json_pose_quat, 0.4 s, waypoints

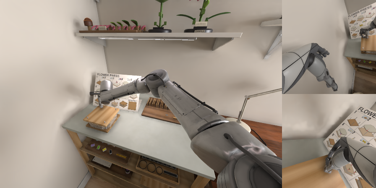R 845 -41 79, 0 21 -98, 100 0 0, 3, tips 17 37 123, 19 65 124, 7 48 72, -11 45 64. L 604 303 379, 0 0 -100, -100 0 0, 104, tips 9 10 133, 25 -112 135, 6 -113 135, -11 -113 131. Base. Head -27 30. Camera 137 -39 558, 77 -39 -51, -45 -89 0
{"right": {"position": [0.845, -0.041, 0.079], "rotation": [0.075, -0.704, -0.702, -0.077], "gripper": 0.003, "thumb": [0.017, 0.037, 0.123], "index": [0.019, 0.065, 0.124], "middle": [0.007, 0.048, 0.072], "ring": [-0.011, 0.045, 0.064]}, "left": {"position": [0.604, 0.303, 0.379], "rotation": [0.001, 0.707, -0.707, -0.001], "gripper": 0.104, "thumb": [0.009, 0.010, 0.133], "index": [0.025, -0.112, 0.135], "middle": [0.006, -0.113, 0.135], "ring": [-0.011, -0.113, 0.131]}, "base": [0.000, 0.000, 0.000], "head": [-0.467, 0.528]}

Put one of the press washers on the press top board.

{"right": {"gripper": 0.005, "thumb": [0.017, 0.036, 0.122], "index": [0.019, 0.066, 0.124]}, "left": {"rotation": [0.000, 0.707, -0.707, -0.002]}}
